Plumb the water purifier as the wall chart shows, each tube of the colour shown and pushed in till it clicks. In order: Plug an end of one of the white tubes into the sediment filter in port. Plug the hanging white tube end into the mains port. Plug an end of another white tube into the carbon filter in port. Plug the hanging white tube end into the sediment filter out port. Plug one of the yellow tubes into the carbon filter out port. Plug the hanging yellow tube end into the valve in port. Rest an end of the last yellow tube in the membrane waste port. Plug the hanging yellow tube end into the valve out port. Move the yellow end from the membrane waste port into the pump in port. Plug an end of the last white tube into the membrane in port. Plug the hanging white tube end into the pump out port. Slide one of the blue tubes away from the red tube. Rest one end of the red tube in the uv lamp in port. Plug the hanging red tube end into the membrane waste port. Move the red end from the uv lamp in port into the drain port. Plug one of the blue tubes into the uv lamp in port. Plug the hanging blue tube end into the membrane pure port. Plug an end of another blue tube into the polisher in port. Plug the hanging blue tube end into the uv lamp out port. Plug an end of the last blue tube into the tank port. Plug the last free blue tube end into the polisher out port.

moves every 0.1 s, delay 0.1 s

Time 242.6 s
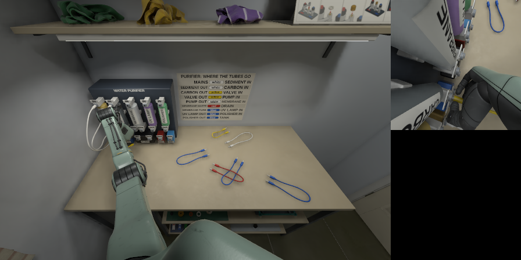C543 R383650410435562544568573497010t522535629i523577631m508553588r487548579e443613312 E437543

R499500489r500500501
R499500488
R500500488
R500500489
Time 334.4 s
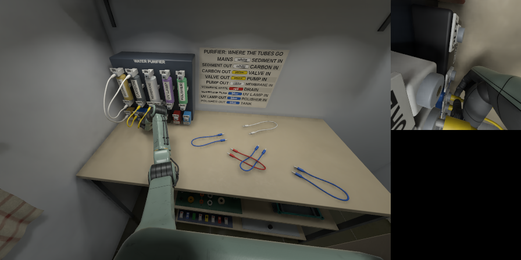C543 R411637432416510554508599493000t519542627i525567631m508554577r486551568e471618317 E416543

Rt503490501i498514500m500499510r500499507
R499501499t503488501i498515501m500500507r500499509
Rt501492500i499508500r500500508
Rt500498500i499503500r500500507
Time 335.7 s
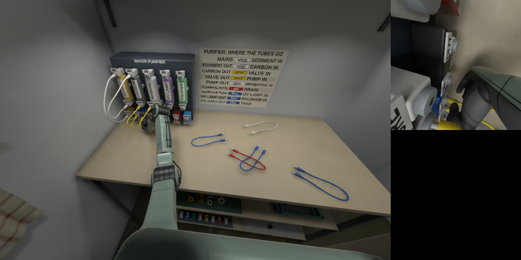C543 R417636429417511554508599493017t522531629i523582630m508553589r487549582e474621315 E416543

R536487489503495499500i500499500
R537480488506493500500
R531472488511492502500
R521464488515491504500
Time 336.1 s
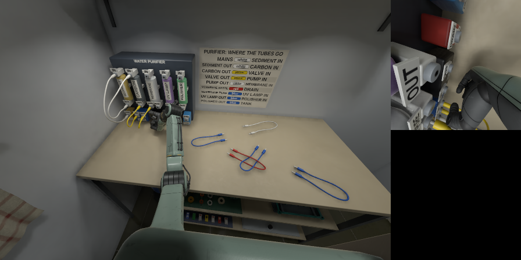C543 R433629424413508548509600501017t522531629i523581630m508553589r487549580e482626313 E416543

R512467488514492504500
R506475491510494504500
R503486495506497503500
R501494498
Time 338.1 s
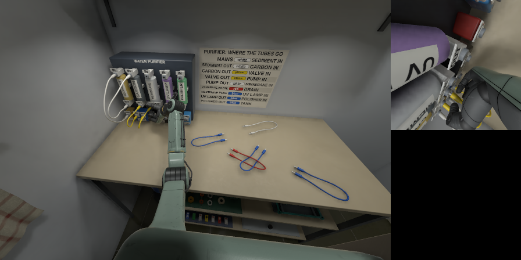C543 R428616427408494539502598521017t522531629i523581630m508553589r487549580e484623315 E416543

Rt500503500i500497500
Rt500505500i500495500
Ri501495500
Ri501495500
Rt500502500i501495500
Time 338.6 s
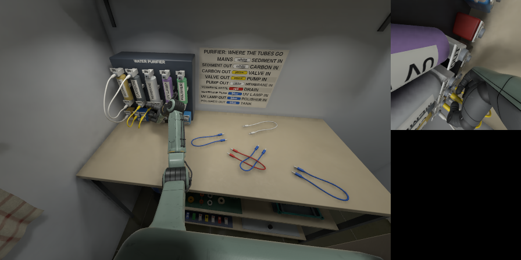C543 R429616427408494539503598520010t522536629i524576630m508553589r487549580e484623315 E416543

Ri500495500
Rt500502500i500495500
Rt500503500i500495500
Rt500503500i500501500
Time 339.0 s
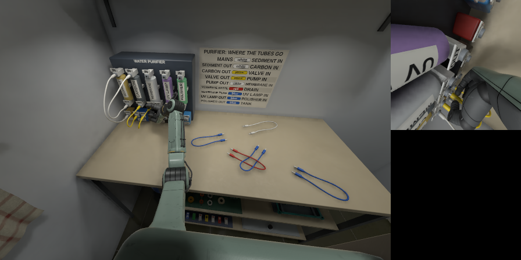C543 R429616427408494539503598520005t522538629i524571631m508553589r487549580e484623315 E416543

Rt500504500i500501500
Rt500504498i501494497r500499499
Rt502514492i504483491m500500497r500500496
Rt503523486i505475484m500500496
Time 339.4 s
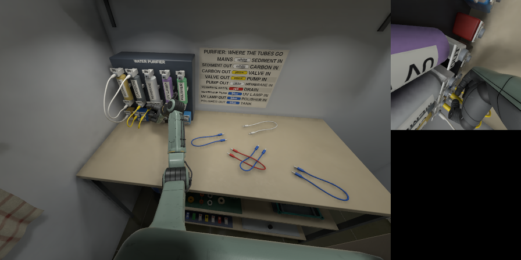C543 R429616427408494539502598521001t522541629i524571631m508553589r487549580e484623315 E416543

R500498501t504525484i502473480m500500496r500500496
Rt503525486m500500496r500500497
Ri504473480m500500496r500500497
Ri505473481m500500496r500500497
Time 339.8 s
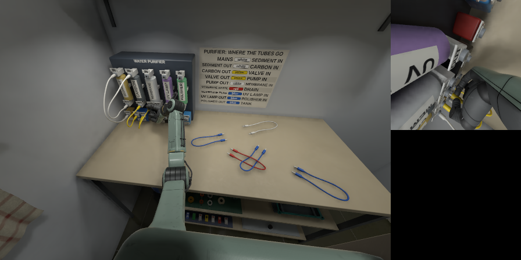C543 R428616427408494539502598520000t521543627i525568630m508553584r487549575e484623315 E416543

Rm500500496r500501497
hold
Rm500500497r500501497
hold
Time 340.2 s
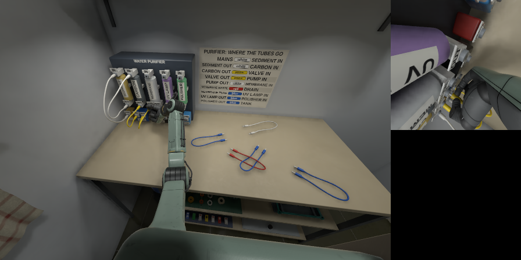C543 R428616427408494539502598520000t521543627i525568631m508553579r487550571e484623315 E416543

Rm500501497r500501497
hold
hold
R500499497
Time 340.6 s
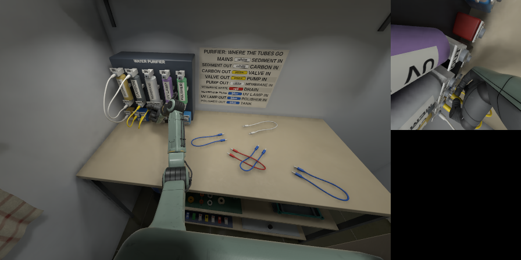C543 R428616427408494539502598520000t521543627i525568631m508554576r487551568e484623315 E416543

R499499496
R499499493
R499498489
R498498487
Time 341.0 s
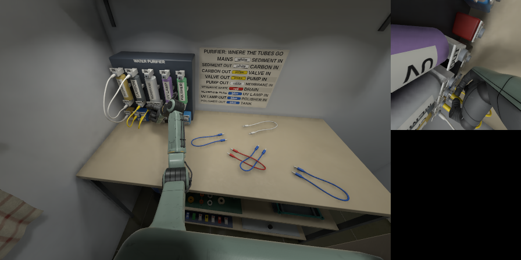C543 R428616426408494539502598520000t522543628i525568631m508554576r487551568e484624314 E416543

R499501489500500499500
R499509489497501497500
R498517488494502493500
R496527486489503487500
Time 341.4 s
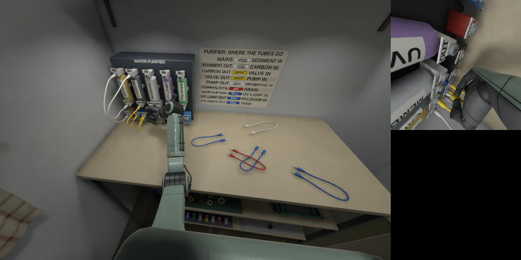C543 R428617421408497540505598519000t520543628i525567631m508554576r487551568e483627312 E416543

R496535488485505483500
R498535495485506483500t508525485r500501500
R499529502487505485500
R500518505491503490500
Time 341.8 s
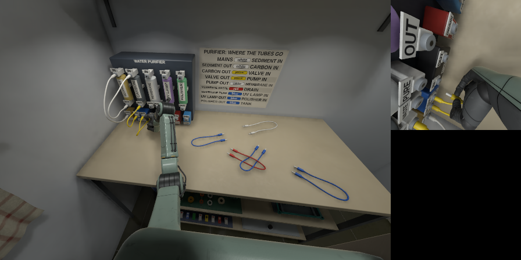C543 R427632417414524544527596499000t520543628i525567631m508554576r487551568e478627312 E416543

R500508506496502495500
R500503504
R500500501
hold
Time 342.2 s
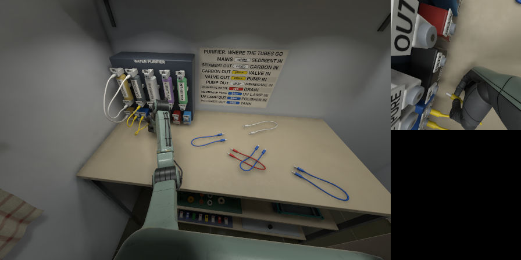C543 R427638420418536545535593490000t521543628i525567631m508554576r487552568e475622315 E416543

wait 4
R499500499
hold
hold
hold
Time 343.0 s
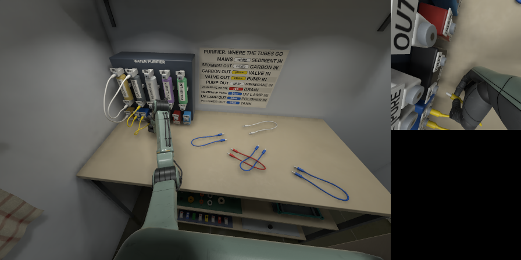C543 R427638419418536545535593490000t521543628i525567631m508554576r487552568e475622315 E416543

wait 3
R502499506
R503497511t509525485
R503497512
R503498512500500500500
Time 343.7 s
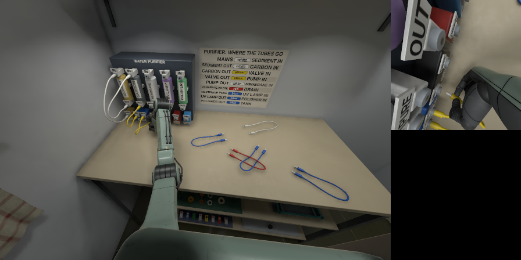C543 R427637422418536545535593490000t522543628i525567631m508554576r487552568e475619316 E416543

R502499509
R502499505
R501499503
hold
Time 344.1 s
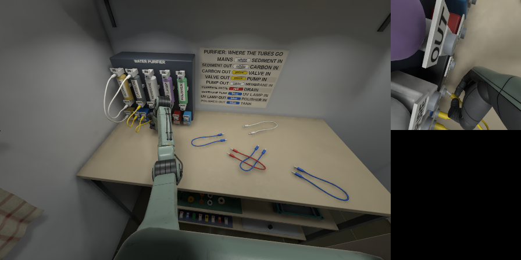C543 R428637426418536545535593489000t524542628i525567631m508554576r487552568e475616319 E416543

hold
hold
hold
hold
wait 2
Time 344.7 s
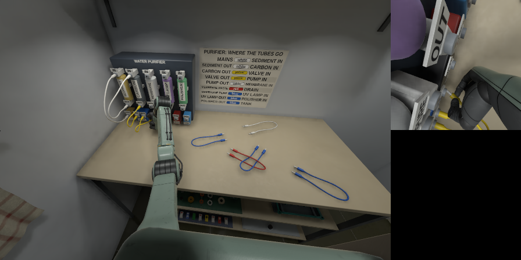C543 R428637426418536545535593489000t524542628i525567631m508554576r487552568e475616319 E416543

R501500499
R501500496
R500500493
R499500492
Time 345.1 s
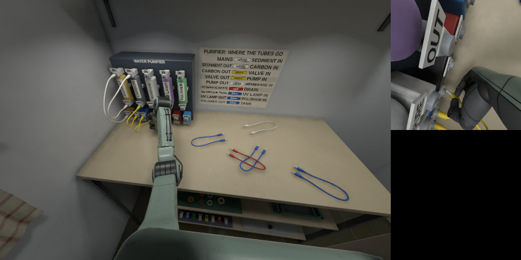C543 R428637424418536545535593489000t525542629i525567631m508554576r487552568e475617318 E416543

hold
R499500498
hold
hold
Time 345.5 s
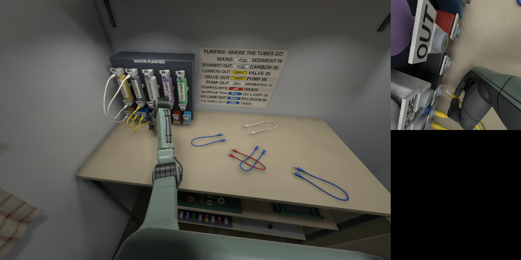C543 R428637423418536545535593490000t525542629i525567631m508554576r487552568e475618317 E416543

hold
R501500500t504526484i506475481
hold
hold
hold
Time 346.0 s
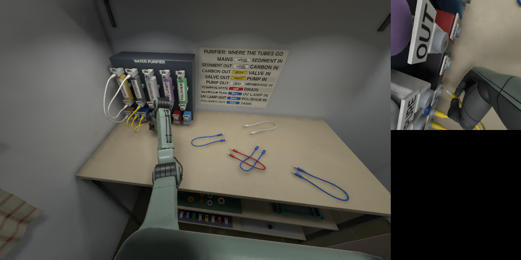C543 R428637423418536545535593490000t525542629i525567631m508554576r487552568e475618317 E416543

R500500500502498499500
R500500500505496498500
R501500501507494498500
R501500502508493498500
